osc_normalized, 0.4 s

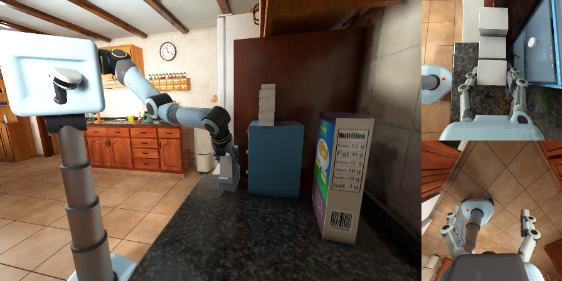R 516 -241 1029, 0 0 -100, 0 -100 0, 104. L 490 532 1016, -42 47 -77, 75 67 0, 47. Camera 1076 108 1257, -84 50 -21, 52 86 -3

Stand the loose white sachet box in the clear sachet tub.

[0.000, 0.000, 0.000, 0.000, 0.000, 0.000, -1.00, 0.000, 0.002, -0.143, 0.000, 0.000, 0.000, 0.28]
